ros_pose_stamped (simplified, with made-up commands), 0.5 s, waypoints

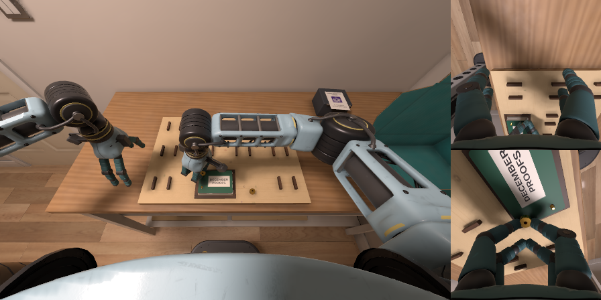R 367 94 60, 7 14 -99, -89 46 0, 11, tips 18 -14 130, 19 13 131, -19 6 127, -19 -5 127. L 368 294 110, 0 0 -100, 100 -1 0, 112, tips 19 65 131, 19 -65 131, -19 -66 131, -19 65 131. Base. Head 0 56. Camera 125 3 538, 56 0 -83, 0 -100 0
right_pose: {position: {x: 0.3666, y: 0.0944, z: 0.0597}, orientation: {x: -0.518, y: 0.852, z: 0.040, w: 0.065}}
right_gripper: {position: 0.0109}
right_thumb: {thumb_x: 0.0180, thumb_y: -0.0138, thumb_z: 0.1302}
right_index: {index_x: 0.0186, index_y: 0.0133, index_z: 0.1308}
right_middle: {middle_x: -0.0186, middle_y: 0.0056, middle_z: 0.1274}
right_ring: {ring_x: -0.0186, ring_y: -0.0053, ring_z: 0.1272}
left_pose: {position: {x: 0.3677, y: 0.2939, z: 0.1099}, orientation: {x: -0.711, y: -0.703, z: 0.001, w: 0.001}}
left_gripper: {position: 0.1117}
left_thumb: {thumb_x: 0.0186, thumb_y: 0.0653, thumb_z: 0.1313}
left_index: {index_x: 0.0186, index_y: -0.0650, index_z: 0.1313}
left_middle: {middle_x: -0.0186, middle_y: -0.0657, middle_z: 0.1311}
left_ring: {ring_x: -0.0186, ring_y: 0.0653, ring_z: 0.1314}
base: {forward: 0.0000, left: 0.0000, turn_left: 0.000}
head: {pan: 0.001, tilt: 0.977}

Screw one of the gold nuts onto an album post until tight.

right_pose: {position: {x: 0.3726, y: 0.0844, z: 0.0597}, orientation: {x: -0.206, y: 0.975, z: 0.015, w: 0.078}}
right_gripper: {position: 0.0000}
right_thumb: {thumb_x: 0.0190, thumb_y: 0.0003, thumb_z: 0.1242}
right_index: {index_x: 0.0176, index_y: -0.0086, index_z: 0.1198}
right_middle: {middle_x: -0.0186, middle_y: -0.0054, middle_z: 0.1214}
right_ring: {ring_x: -0.0186, ring_y: 0.0057, ring_z: 0.1212}
left_pose: {position: {x: 0.3676, y: 0.2939, z: 0.1094}, orientation: {x: -0.708, y: -0.706, z: -0.003, w: -0.002}}
left_thumb: {thumb_x: 0.0186, thumb_y: 0.0652, thumb_z: 0.1313}
left_index: {index_x: 0.0186, index_y: -0.0649, index_z: 0.1314}
left_middle: {middle_x: -0.0186, middle_y: -0.0665, middle_z: 0.1311}
left_ring: {ring_x: -0.0186, ring_y: 0.0656, ring_z: 0.1314}
base: {forward: -0.0004, left: 0.0003, turn_left: 0.000}
